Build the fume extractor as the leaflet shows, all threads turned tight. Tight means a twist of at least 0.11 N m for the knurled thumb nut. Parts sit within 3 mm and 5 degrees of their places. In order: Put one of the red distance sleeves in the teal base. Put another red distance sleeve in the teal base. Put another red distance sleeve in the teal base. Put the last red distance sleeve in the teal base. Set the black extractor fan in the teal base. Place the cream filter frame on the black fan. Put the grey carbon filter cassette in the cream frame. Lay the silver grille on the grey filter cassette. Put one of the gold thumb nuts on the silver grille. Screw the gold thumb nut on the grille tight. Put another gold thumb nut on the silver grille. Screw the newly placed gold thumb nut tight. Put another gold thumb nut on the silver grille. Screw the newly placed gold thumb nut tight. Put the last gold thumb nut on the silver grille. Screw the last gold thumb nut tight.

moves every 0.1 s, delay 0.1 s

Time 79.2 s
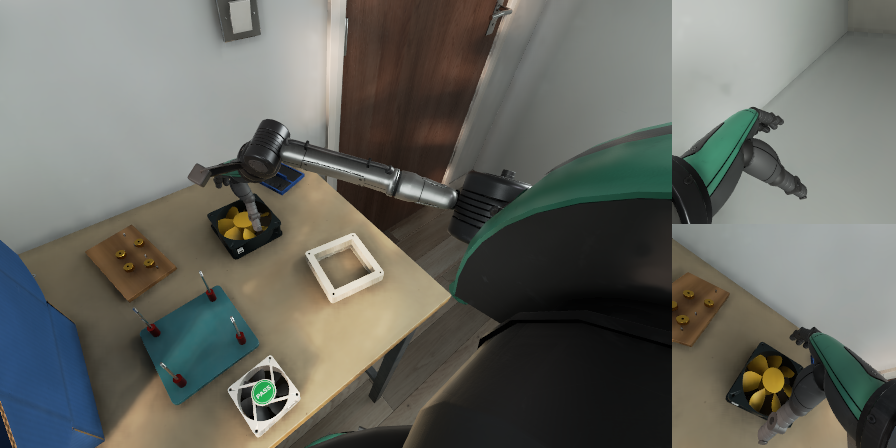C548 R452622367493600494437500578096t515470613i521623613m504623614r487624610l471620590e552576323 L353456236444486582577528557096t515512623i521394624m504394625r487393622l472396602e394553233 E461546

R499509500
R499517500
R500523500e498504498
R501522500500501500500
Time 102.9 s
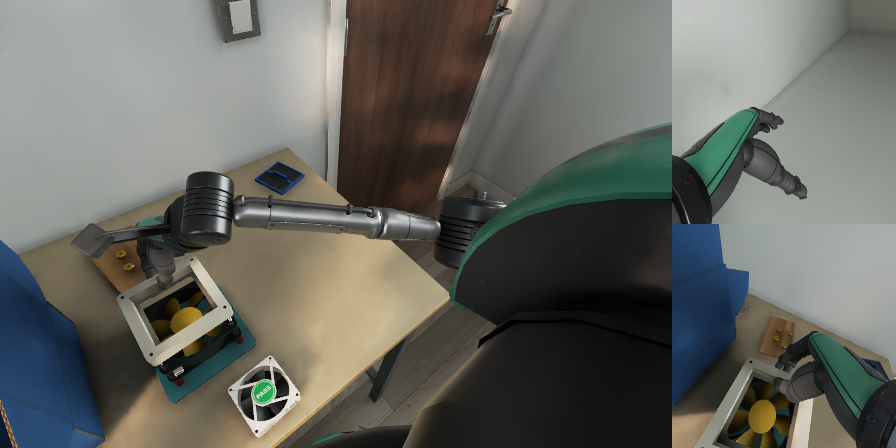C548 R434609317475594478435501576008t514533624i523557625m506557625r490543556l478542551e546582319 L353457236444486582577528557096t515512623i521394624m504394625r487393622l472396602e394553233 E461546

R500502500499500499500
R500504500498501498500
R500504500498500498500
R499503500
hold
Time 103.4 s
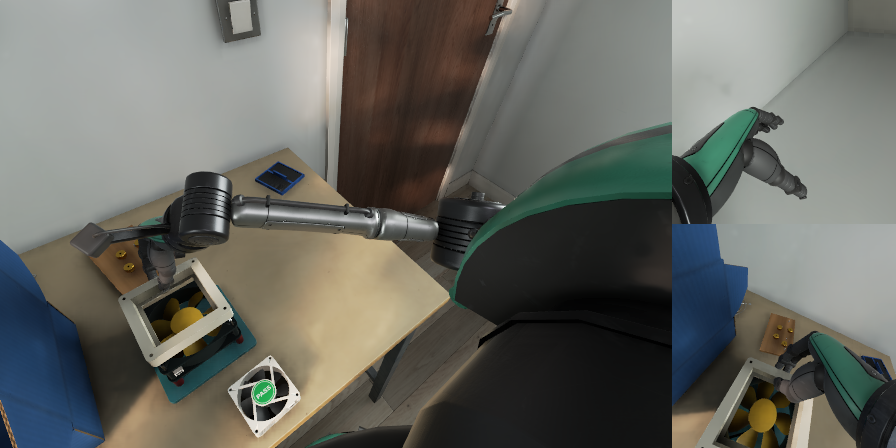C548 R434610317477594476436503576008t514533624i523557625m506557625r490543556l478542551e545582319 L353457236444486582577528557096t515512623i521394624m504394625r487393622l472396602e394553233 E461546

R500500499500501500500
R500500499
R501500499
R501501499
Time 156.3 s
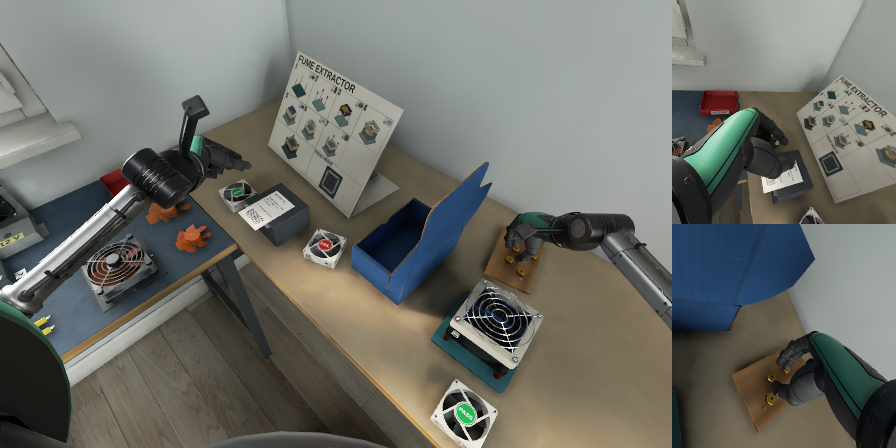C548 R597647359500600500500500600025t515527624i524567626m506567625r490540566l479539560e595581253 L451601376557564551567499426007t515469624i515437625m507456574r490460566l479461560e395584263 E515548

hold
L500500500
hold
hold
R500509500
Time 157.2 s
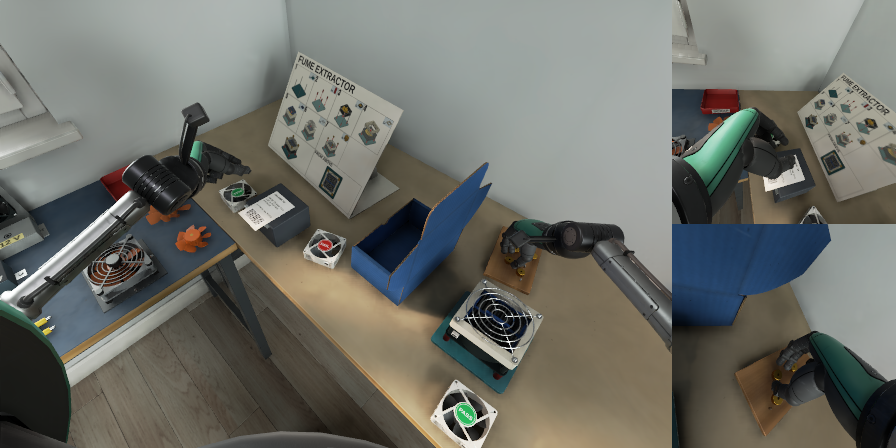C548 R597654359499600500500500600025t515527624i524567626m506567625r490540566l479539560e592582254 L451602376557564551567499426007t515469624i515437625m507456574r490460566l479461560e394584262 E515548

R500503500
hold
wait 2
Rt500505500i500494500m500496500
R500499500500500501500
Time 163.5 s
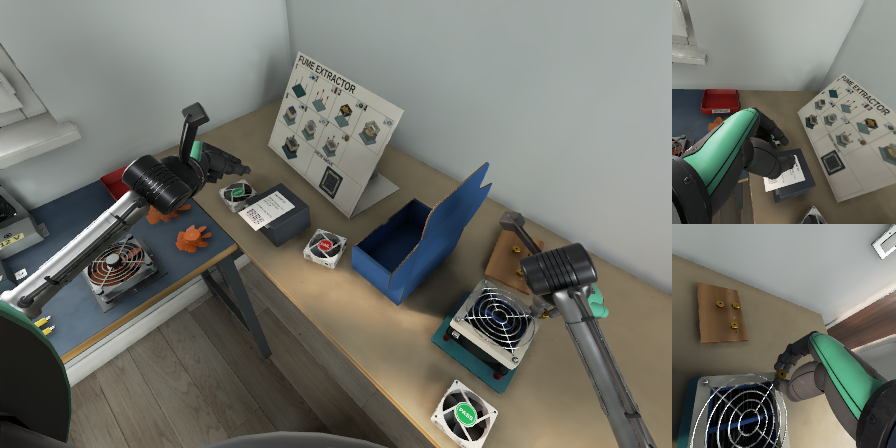C548 R588634316499600501598501518009t515534624i524556625m506561625r490543556l478542551e576602225 L451602376557564551567499426007t515469624i515437625m507456574r490460566l479461560e395584262 E515548

Rt502509497i499498499m499494497
Rt502507498i499499499
Rt502506498m500496498
Rt500503500i500499500m500499500
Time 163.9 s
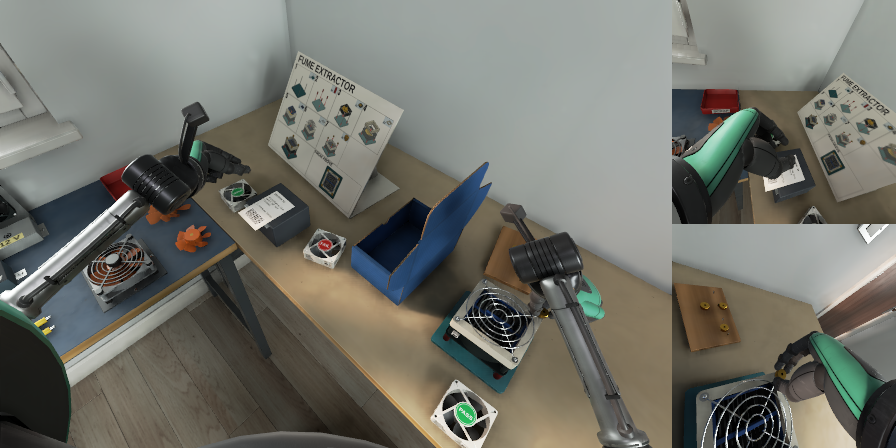C548 R588633316500600500599500511010t515533624i524557625m506560625r490543556l478542551e573602229 L451601376557564551567499426007t515469624i515437625m507456574r490460566l479461560e394584262 E515548

Rt499500500i500499500m501501500
Rt499499500i500501500m500501500
Rt499498500i500502500m500502500
Rt499497500i500503500m500503500
Rt499497500
Rt499496500m500501500
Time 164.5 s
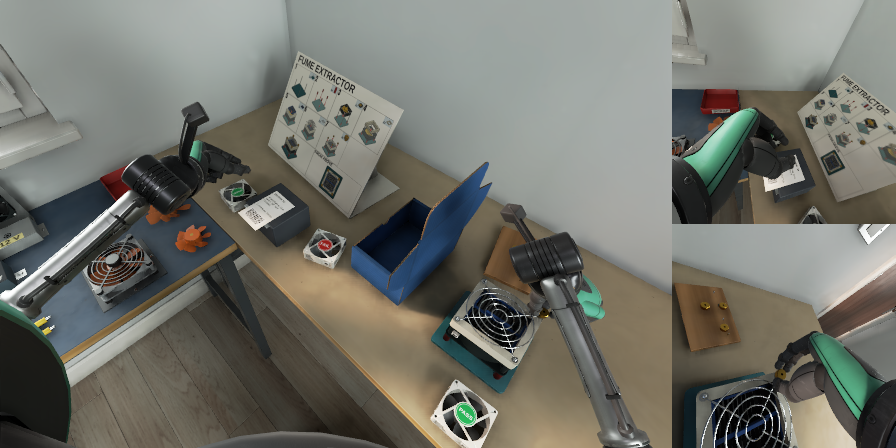C548 R588633316500600500599500512014t515532624i524559625m506563625r490543556l478542551e573602229 L451602376557564551567499426007t515469624i515437625m507456574r490460566l479461560e394584262 E515548

Rm500499500
Rt499496500m500499500
hold
R499496500t498496501
R499492500t498495501
R500490500t499498501i500502500r500499502l500499501
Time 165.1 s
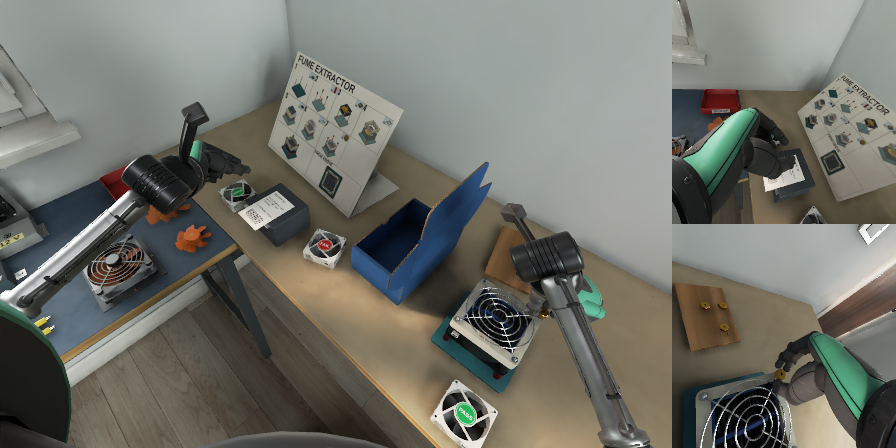C548 R588633316500600500599500512018t514528624i524560625m506564625r490543556l478542551e573602229 L451602376557564551567499426007t515469624i515437625m507456574r490460566l479461560e394584262 E515548

R500490500t501502500i500503500r500498503l500499503
Rr500498507l501498506
R500497500r500500504l500499504
Rt501501500r500500503
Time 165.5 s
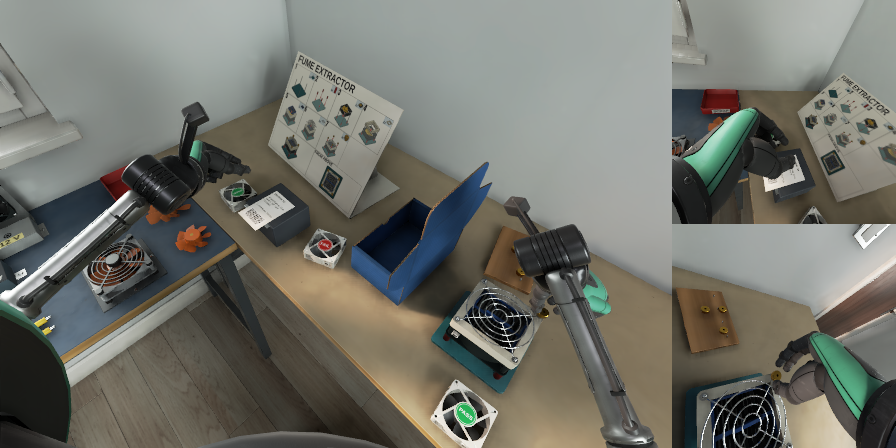C548 R588630316500600500599500512019t514529624i524563625m506564625r490541561l478540555e574602230 L451602376557564551567499426007t515469624i515437625m507456574r490460566l479461560e394584262 E515548

Ri500501500r500500502l500500502
hold
Rr500500502
Rr500500502l501500502
hold
Rt500502500i500499500m500498500r500499502l501499502
Rt500505500i500496500m500495500r500499501
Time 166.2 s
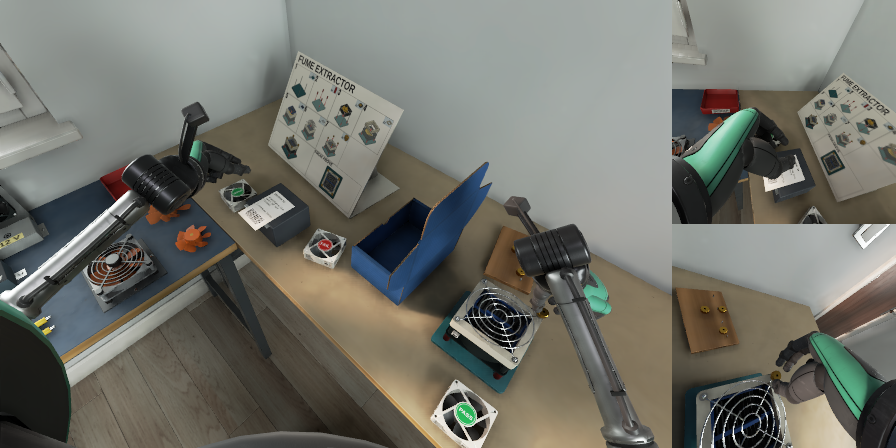C548 R588630316500600500599500512019t515530624i524564625m506563625r490541565l479540559e574602230 L451602376557564551567499426007t515469624i515437625m507456574r490460566l479461560e394584262 E515548

R499499499500497500500t500505500
R500499499499478500500t500505500i500496500m500495500
R500499499499455500500i500496500
R501499498500441501500t500503499i500499500m500499500e548481453
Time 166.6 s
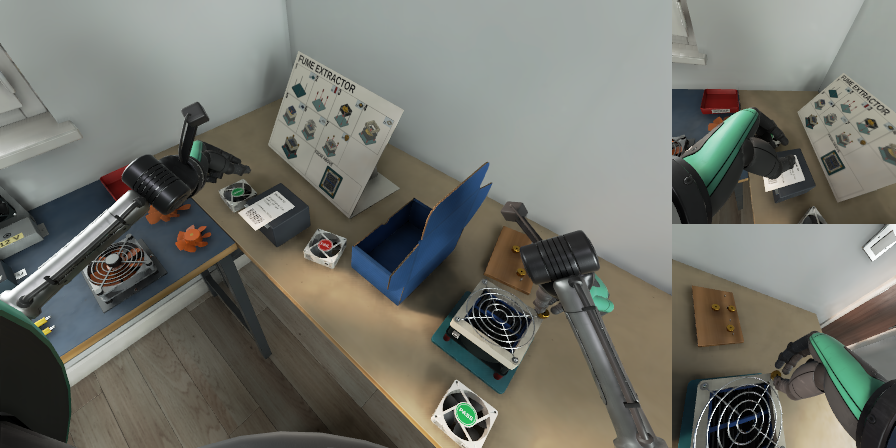C548 R588629315500600499595500531008t515536624i524559625m506558625r490540566l479539560e576602227 L451602376557564551567499426007t515469624i515437625m507456574r490460566l479461560e395584262 E515548

R501499497500437501500t501514495i499494498m500494497r500500498l500501498
R501499498500436501500t500501500i499500500m500499500r500500499l500500499
R500499499501437501500t501508498i499496499m500496499r500500499l500500499
R500498500501440501500t502514494i499493497m499493496r500500497l500500497
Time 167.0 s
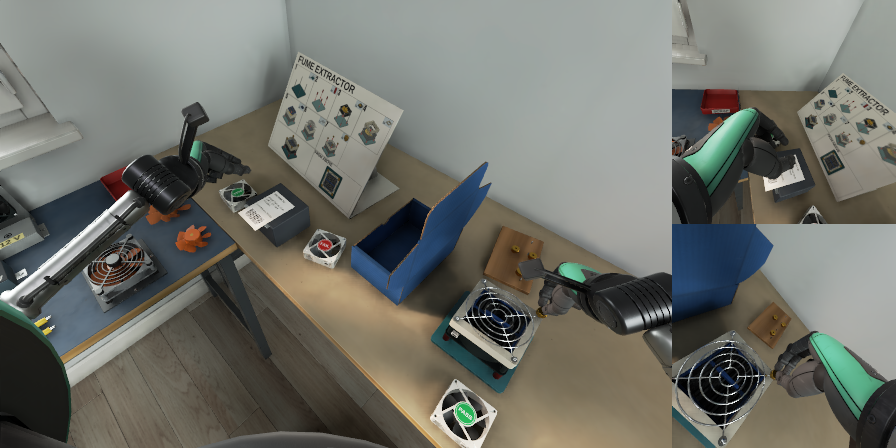C548 R588630315500600498536502593000t515542623i523556624m506554624r490540565l479539559e595592211 L451601376557564551567499426007t515469624i515437625m507456574r490460566l479461560e394584262 E515548

R501499500501443501500t500495502i501500501m500502501r500500501l500500501
R502498501501445501500
R503498501501447501500l500500502
R502498501500446501500
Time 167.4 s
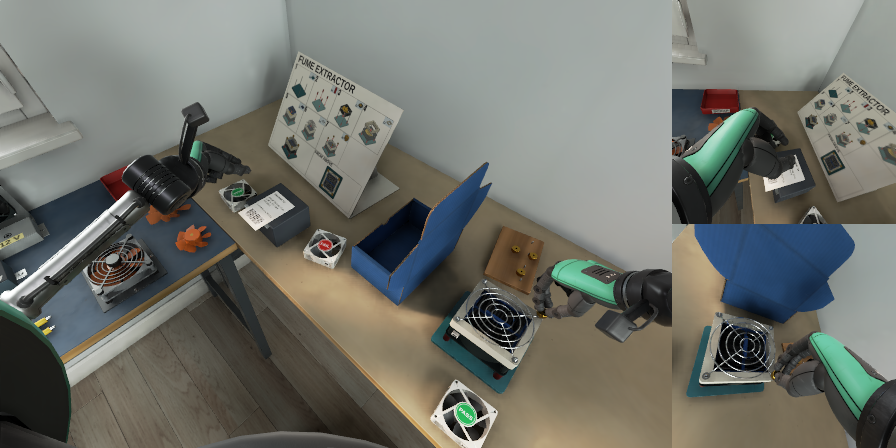C548 R588629315501600499458501591001t516539624i524556625m506555625r490540566l478539559e611575210 L451602376557564551567499426007t515469624i515437625m507456574r490460566l479461560e394584262 E515548

R501499501500442502500
R500501501500439502500
R500505502500437501500
R500507502500451501500
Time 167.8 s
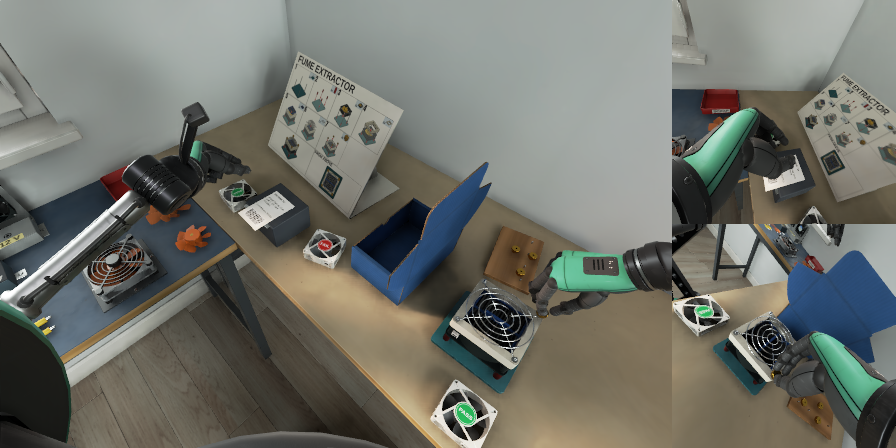C548 R588630315500600500405500531003t515538625i524556625m506556625r490540566l478539559e611575225 L451602376557564551567499426007t515469624i515437625m507456574r490460566l479461560e394584262 E515548

R499507501499495501500
R500506498499538500500
R501505497500559499500
R501505497500556500500t500500499m500503502
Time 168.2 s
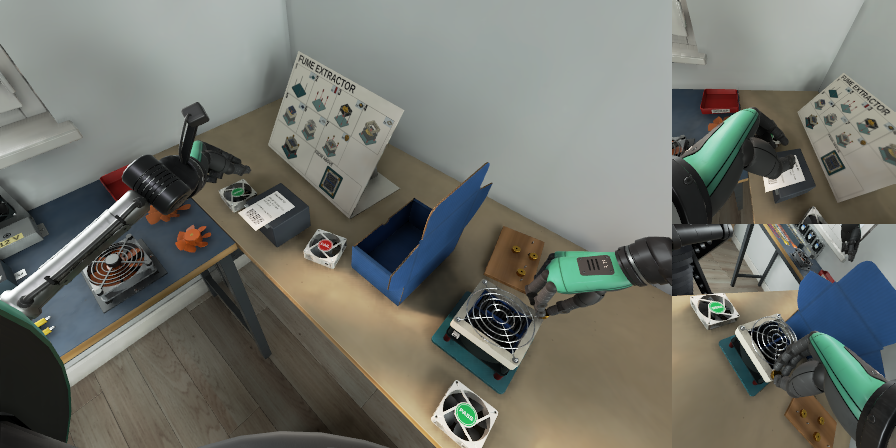C548 R589631315500600500407500537003t515537625i524556625m506555624r490540566l478539559e610576230 L451602376557564551567499426007t515469624i515437625m507456574r490460566l479461560e395584262 E515548

R500505498500534501500
hold
R500505499499503500500m500503502
hold
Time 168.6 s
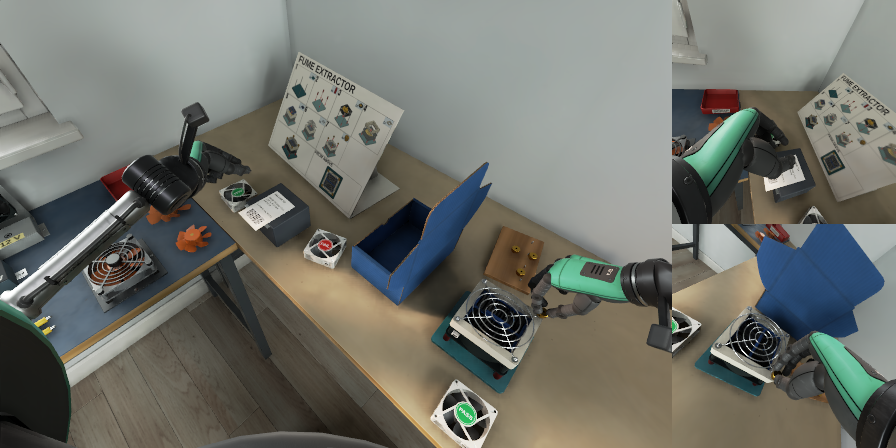C548 R588631315499600501429499571003t515537624i524556625m506555624r490540566l478539559e612575218 L451602376557564551567499426007t515469624i515437625m507456574r490460566l479461560e395584262 E515548

Rm501504503
R501505498499506500500
R499505498499525500500m501504503e491512483
R499506498499544500500t500500501e481523473
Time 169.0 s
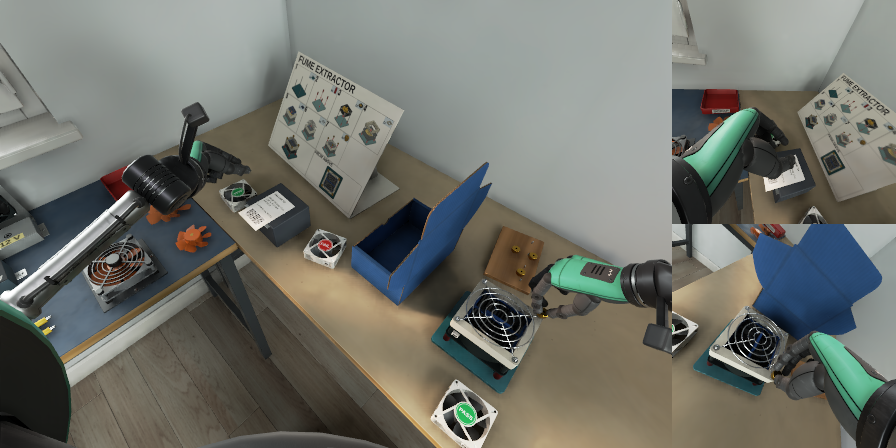C548 R588631315500600501434499575003t515537624i524556625m507555624r490540566l478539559e612575217 L451602376557564551567499426007t515469624i515437625m507456574r490460566l479461560e395584262 E515548

R499506497499555500500m500505504e474529474
R499506497499558500500e467532483
R499507498499560501500m500505504e456539494
R499507499499562501500
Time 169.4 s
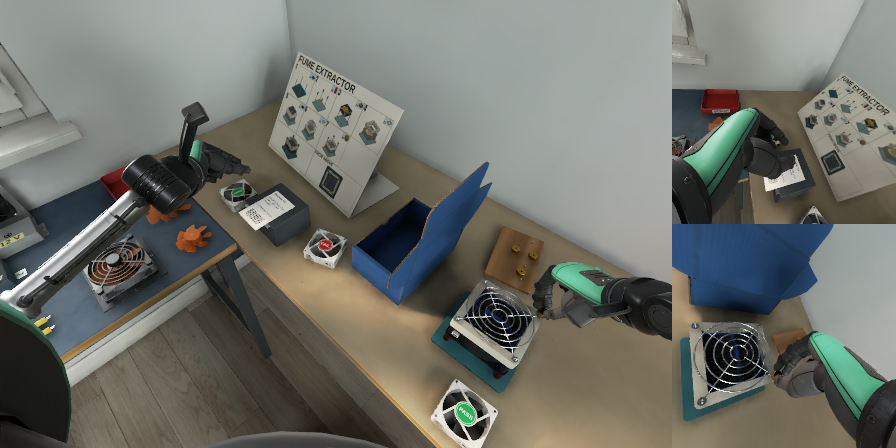C548 R588631316500600500504500600004t515537625i524556625m506556625r490540566l478539559e603585208 L451601376557564551567499426007t515469624i515437625m507456574r490460566l479461560e395584262 E515548

R499507499499564501500
R499507499499564500500
R499506500499564500500m501506503
R498504500499563501500e451514548
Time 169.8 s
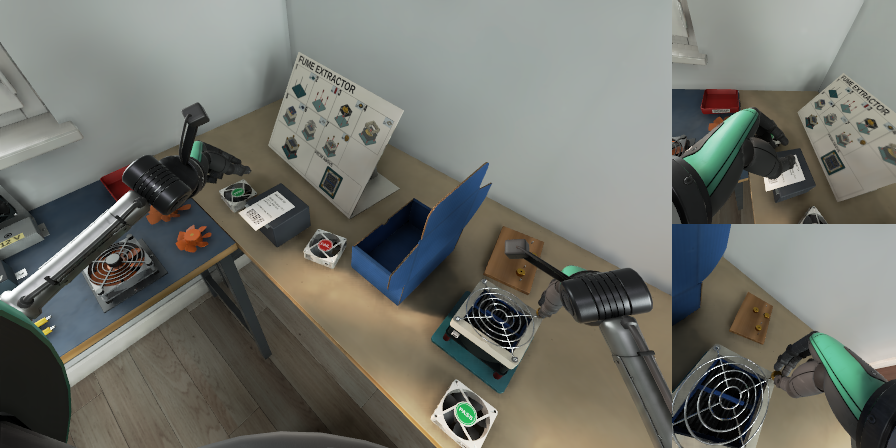C548 R589631316500600501580500560003t515537625i524556625m506555625r490540566l478539559e581600215 L451602376557564551567499426007t515469624i515437625m507456574r490460566l479461560e395584262 E515548

R498500500499529501500e480505524
R499495499499481500500
R501495498500448500500m500503502
R502496498500438500500m499500500
